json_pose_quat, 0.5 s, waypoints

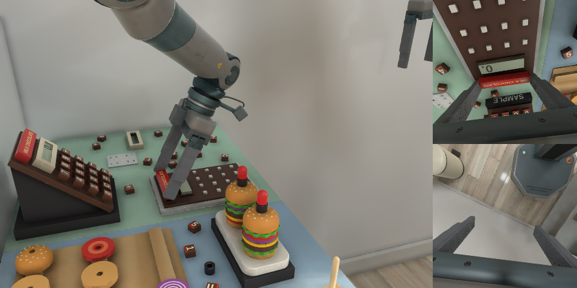R 317 -307 199, 0 0 -100, 0 100 0, 128. L 389 480 39, 12 45 -89, -95 31 3, 105. Base. Camera -257 807 460, 74 -52 -43, -58 -81 0
{"right": {"position": [0.317, -0.307, 0.199], "rotation": [0.001, 0.000, -1.000, 0.001], "gripper": 0.128}, "left": {"position": [0.389, 0.480, 0.039], "rotation": [0.186, -0.568, 0.787, 0.151], "gripper": 0.105}, "base": [0.000, 0.000, 0.000]}

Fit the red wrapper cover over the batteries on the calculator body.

{"right": {"position": [0.317, -0.307, 0.198]}, "left": {"position": [0.389, 0.479, 0.033], "rotation": [0.238, -0.562, 0.773, 0.174], "gripper": 0.095}}
